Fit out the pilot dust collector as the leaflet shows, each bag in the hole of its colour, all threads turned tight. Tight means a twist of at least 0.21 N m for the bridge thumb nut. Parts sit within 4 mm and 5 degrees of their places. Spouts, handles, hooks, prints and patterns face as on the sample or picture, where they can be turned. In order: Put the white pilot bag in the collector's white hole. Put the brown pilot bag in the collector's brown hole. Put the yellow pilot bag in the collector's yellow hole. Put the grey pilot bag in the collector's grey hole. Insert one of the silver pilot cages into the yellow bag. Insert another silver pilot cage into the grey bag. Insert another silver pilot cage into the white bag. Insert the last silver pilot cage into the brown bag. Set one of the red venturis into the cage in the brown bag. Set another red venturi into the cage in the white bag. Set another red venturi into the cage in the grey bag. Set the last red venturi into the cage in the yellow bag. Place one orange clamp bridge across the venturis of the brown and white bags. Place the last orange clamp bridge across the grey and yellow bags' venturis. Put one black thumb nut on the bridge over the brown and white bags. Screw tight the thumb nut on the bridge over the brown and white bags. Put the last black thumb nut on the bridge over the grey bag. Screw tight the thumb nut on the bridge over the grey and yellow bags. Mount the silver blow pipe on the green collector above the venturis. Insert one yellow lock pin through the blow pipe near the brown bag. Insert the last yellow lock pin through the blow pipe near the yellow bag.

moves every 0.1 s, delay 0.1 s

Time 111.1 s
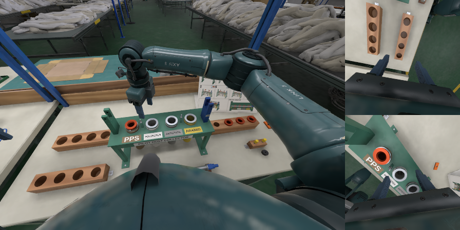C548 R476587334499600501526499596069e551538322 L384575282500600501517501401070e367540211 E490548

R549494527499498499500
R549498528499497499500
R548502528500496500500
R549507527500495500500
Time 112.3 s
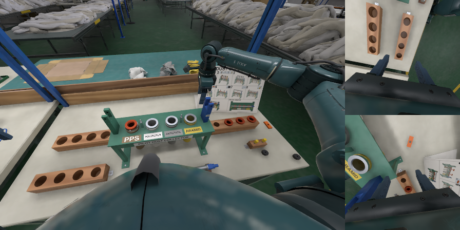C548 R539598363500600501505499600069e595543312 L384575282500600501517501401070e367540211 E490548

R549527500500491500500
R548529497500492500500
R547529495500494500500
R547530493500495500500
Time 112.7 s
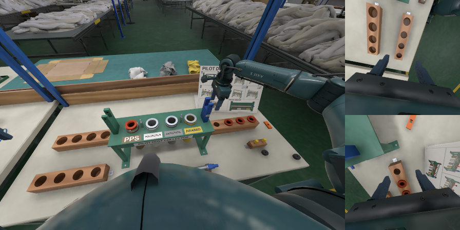C548 R560610363500600501492499600069e606547304 L384575282500600501517501401070e367540211 E490548

R546530492500495499500
R544530491500496499500
R535526492500497500500
R524521494e508501489
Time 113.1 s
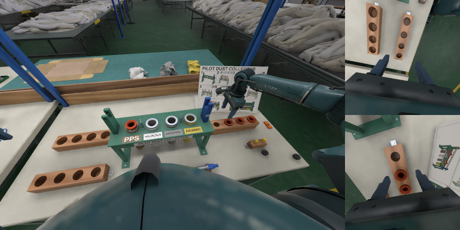C548 R580622360501600500484500599069e614550295 L384575282500600501517501401070e367540211 E490548

R513513496e503499496
R505506498
hold
hold
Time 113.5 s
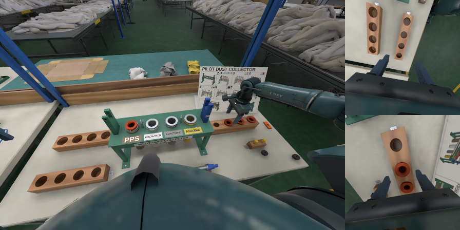C548 R587629358500600500483500599069e616551292 L384576282500600501517501401070e367540211 E490548

hold
hold
R500507501
R500514500
R500519500
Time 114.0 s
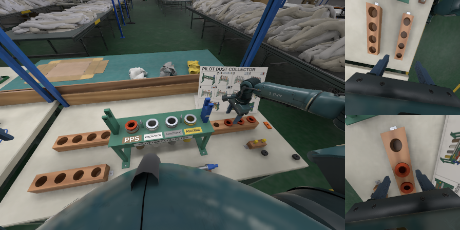C548 R587630358500600500483500599069e616552293 L384576282500600501517501401070e367540211 E490548

R501520500
R500518500
R500514500
R500508500
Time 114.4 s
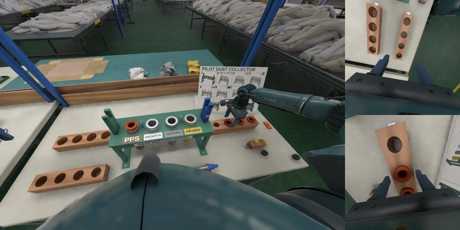C548 R587638357501600500483500599069e614555294 L384576282500600501517501401070e367540211 E490548

hold
hold
R500499500500499500473
hold
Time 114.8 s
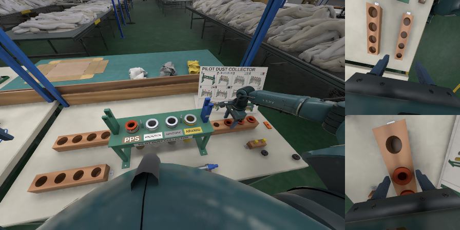C548 R587641357501600500483500599069e614556294 L384576282500600501517501401070e367540211 E490548

hold
hold
hold
hold
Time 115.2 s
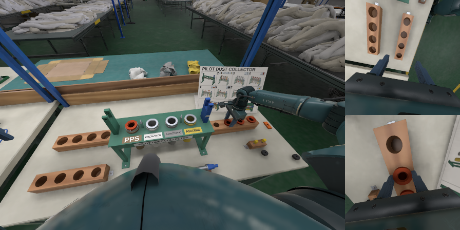C548 R587640357501600500482500598048e614556294 L384576282500600501517501401070e367540211 E490548

R500499500
R500491500
R500480500
R500467500
R498458500
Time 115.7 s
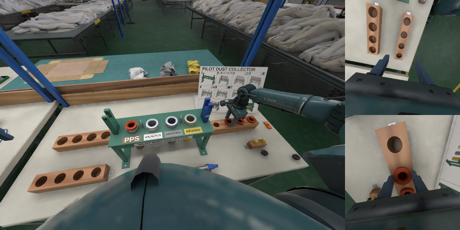C548 R587636357501600500482500598048e615554293 L384576282500600501517501401070e367540211 E490548

R493453500
R485451501
R475455502
R464459503
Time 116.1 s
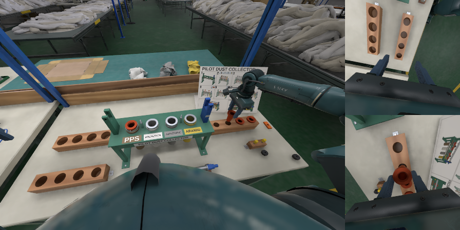C548 R584618358501600500482500598048e617548292 L384576282500600501517501401070e367540211 E490548

R457464505
R455467507e480489523
R454470508
R453471508
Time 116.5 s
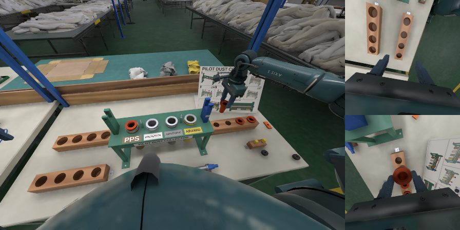C548 R567601360500600500483500598048e611544299 L384576282500600501517501401070e367540211 E490548

R451474504
R449477499
R448481492
R448485487
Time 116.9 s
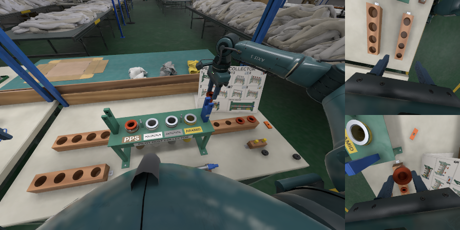C548 R546590362500600500483500599048e600540309 L384575282500600501517501401070e367540211 E490548

R449489482
R449491478
R450492475
R451493474500500500500
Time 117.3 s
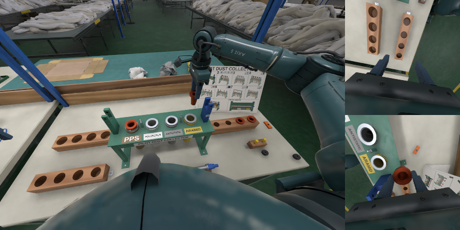C548 R524585355500600500483500599048e588538315 L384575282500600501517501401070e367540211 E490548

R452495473
R451496471
R452497471
R453498471
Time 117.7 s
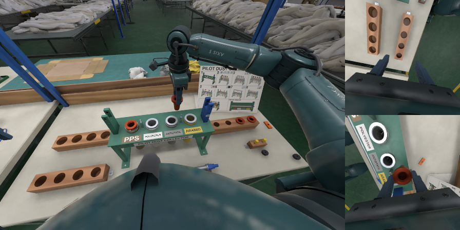C548 R503582343500600500483500599048e574537320 L384575282500600501517501401070e367540211 E490548

R454500471
R458501473
R468503479
R479505486
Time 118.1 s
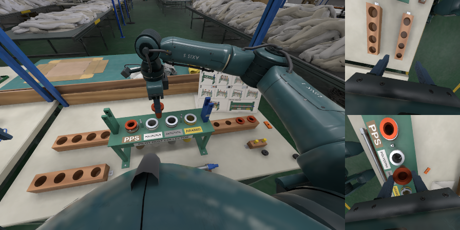C548 R484582331500600500483500599048e558536322 L384575282500600501517501401070e367540211 E490548

R490504494
hold
R500500500
hold
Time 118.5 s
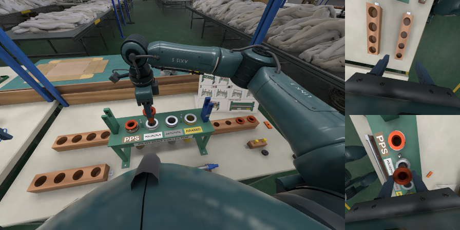C548 R478583327499600500483500599048e553537322 L384575282500600501517501401070e367540211 E490548

hold
R500505500
R500511500
R501515500
R500517500
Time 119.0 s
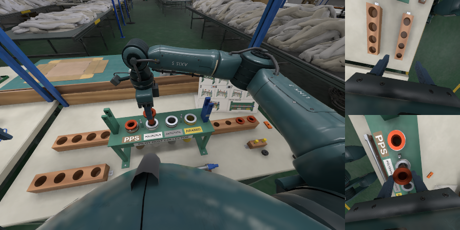C548 R478587327499600500483500599048e553538322 L384575282500600501517501401070e367540211 E490548

R500520500
R500523500
R500521501
R500518501
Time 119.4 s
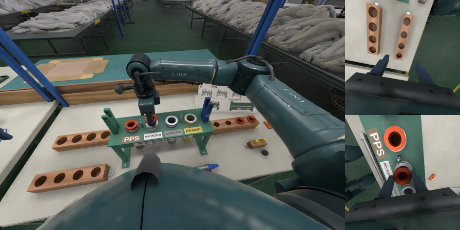C548 R478595327499600500483500599048e553542322 L384575282500600501517501401070e367540211 E490548

R500515500
R500512500
R500506500
R500502500
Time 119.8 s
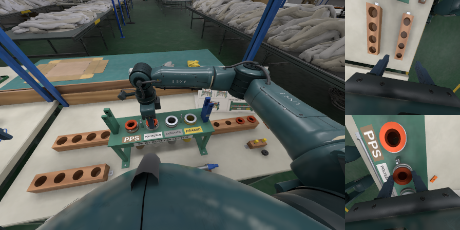C548 R478601327499600500483500599048e553546322 L384575282500600501517501401070e367540211 E490548

hold
hold
hold
R500500500
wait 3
R500500500500500500516
hold
hold
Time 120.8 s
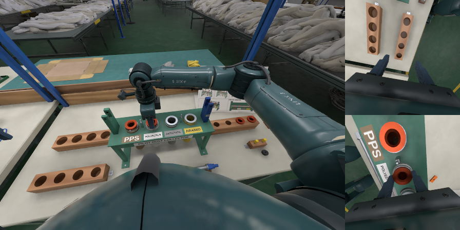C548 R478601327499600500483500599052e553546322 L384575282500600501517501401070e367540211 E490548

hold
R500497500
R500490500
R503485502500500500506
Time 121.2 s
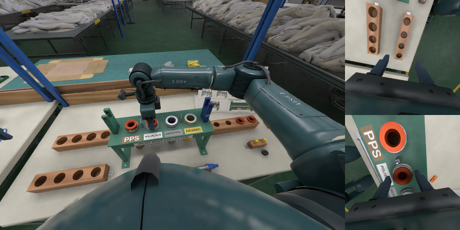C548 R478600327499600500483500599064e553546321 L384575282500600501517501401070e367540211 E490548

R510485506
R520488513
R531489522
R540490528
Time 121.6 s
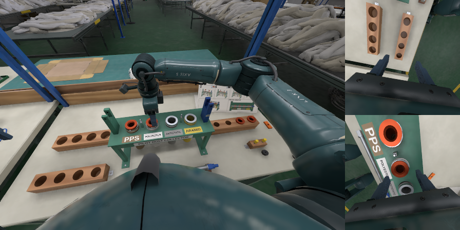C548 R482595330499600500483500599070e557543322 L384575282500600501517501401070e368540211 E490548

R544491531
R545492530
R545493530
R546493530
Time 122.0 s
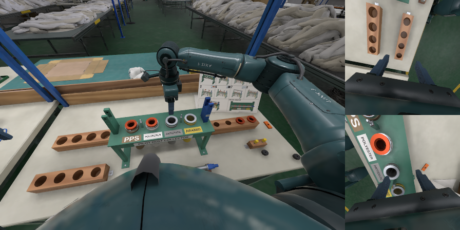C548 R500591342499600500483500599070e572541320 L384575282500600501517501401070e367540211 E490548

R547494531
R547496529
R547498528
R548501525
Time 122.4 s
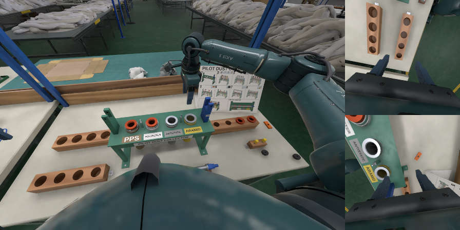C548 R520588355500600500483500599070e585539317 L384575282500600501517501401070e367540211 E490548

R550507521
R551513515
R550520508
R549525501
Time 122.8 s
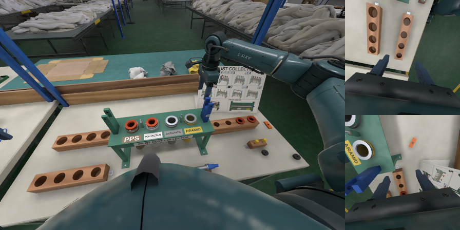C548 R541591364500600500483500599070e595540312 L384575282500600501517501401070e367540211 E490548

R548528497
R547527496
R547527496
R547527496
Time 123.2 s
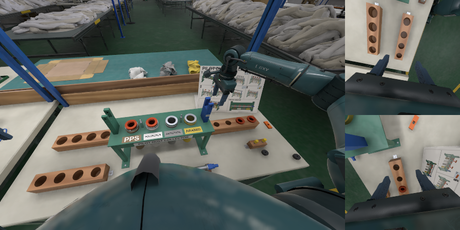C548 R562602364500600500483500598070e607544303 L384575282500600501517501401070e367540211 E490548

R548527497
R549527497
R548528497e514501483
R546528497
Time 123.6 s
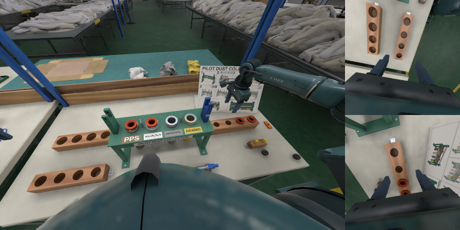C548 R583613362501600500483500598070e615547295 L384575282500600501517501401070e367540211 E490548

R545527498
R539525498
R528520499
R516514499501501500500
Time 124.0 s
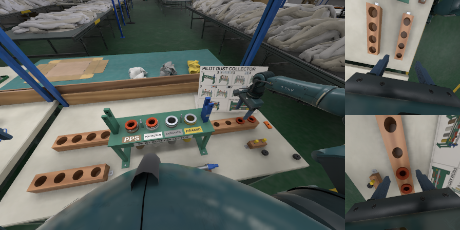C548 R601625361501600500482500598070e618549291 L384575282500600501517501401070e367540211 E490548

hold
R501501500
hold
hold
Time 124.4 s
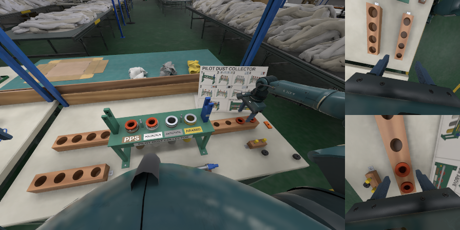C548 R606629360501600501483500599070e618550290 L384575282500600501517501401070e367540211 E490548

R500507500
R500514500
R500519500
R500520500500499500500
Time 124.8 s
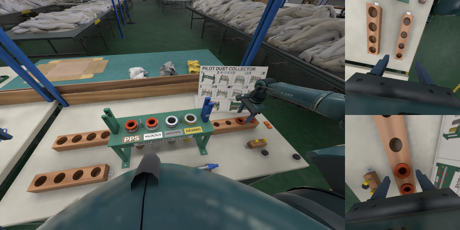C548 R606632360501600501483500599070e618551290 L384575282500600501517501401070e367540211 E490548

R500519500
R501515500
R500508500
hold
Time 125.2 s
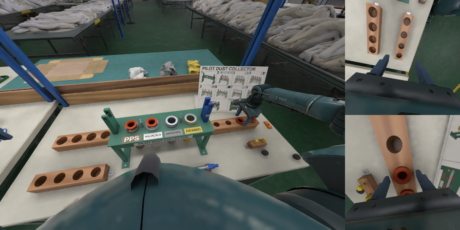C548 R606639360501600500482500598070e616554292 L384575282500600501517501401070e367540211 E490548

hold
R500499500500500500473
hold
hold
hold
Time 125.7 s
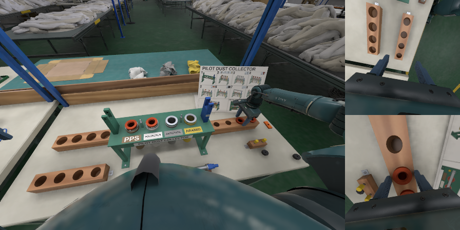C548 R606639360501600500482500598057e616554292 L384575282500600501517501401070e367540211 E490548

hold
hold
R500499500500500500494
R500491500
R500481500
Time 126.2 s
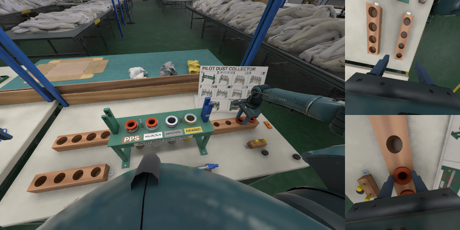C548 R606639360501600500482500598048e616554292 L384575282500600501517501401070e367540211 E490548

R500470500
R499464500
R497468500
R492475500
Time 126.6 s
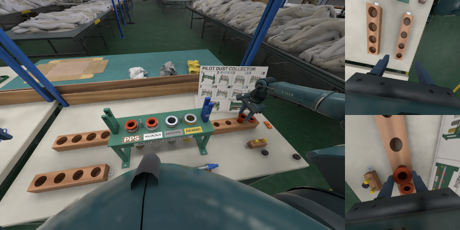C548 R606628360501600501482500598048e618550290 L384575282500600501517501401070e367540211 E490548

R481477500
R469474501
R459471501
R455470500
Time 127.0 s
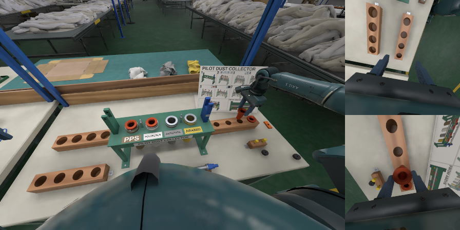C548 R598617361501600501482499598048e619547290 L384575282500600501517501401070e367540211 E490548

R454470500
R453470500e487491517
R453470499e486490517
R454471498e484491518
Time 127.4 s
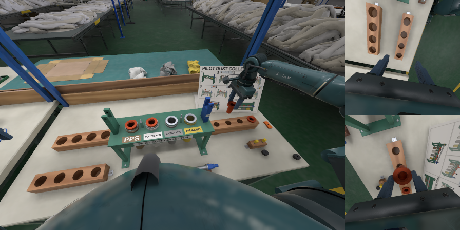C548 R578605361501600501483499598048e615544295 L384575282500600501517501401070e367540211 E490548

R453471497499500500500
R452471497
R453471497
R453471495
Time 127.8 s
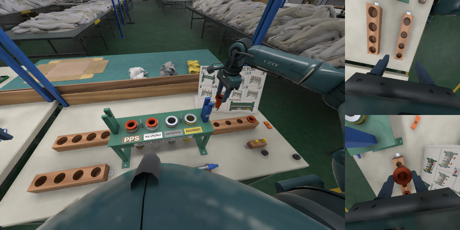C548 R558593360501600500483500599048e607541303 L384575282500600501517501401070e367540211 E490548

R454472493
R453472491
R453474488
R453476483
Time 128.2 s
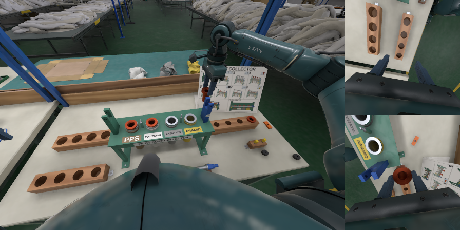C548 R538580357500600500483500599048e596537311 L384575282500600501517501401070e367540211 E490548

R455482477
R455488471
R458499468e478494508
R460509465e480500507
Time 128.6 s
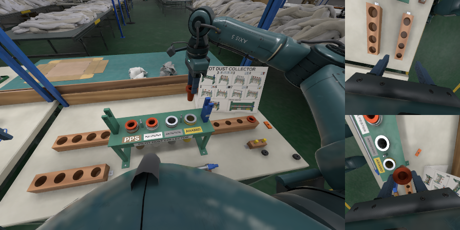C548 R519572348500600500483500599048e585533316 L384575282500600501517501401070e367540211 E490548

R465518466e479506507
R469523470
R479523479
R488518488
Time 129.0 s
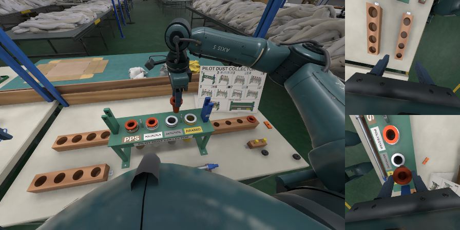C548 R503579334500600500483500599048e576534319 L384575282500600501517501401070e367540211 E490548

R495510494
hold
hold
hold
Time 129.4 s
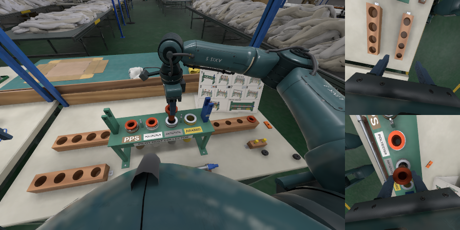C548 R500584331499600500483500599048e574537320 L384575282500600501517501401070e367540211 E490548

R500505501
R500511501
R500515500
R500517500
R500520501
